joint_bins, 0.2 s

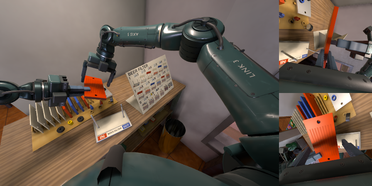R joints 109 3 -108 61 -41 67 36, 514 105 246, -11 49 -87, 17 -85 -50, 104. L joints 97 72 -99 122 -68 28 57, 463 144 237, 43 -76 -48, 10 -49 86, 11. Torso joints 419. Base. Camera 111 -18 504, 73 -16 -67, -21 -98 0

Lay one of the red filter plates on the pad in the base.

124 124 127 127 126 124 128 240 128 128 128 128 128 128 129 15 128 128 128 128
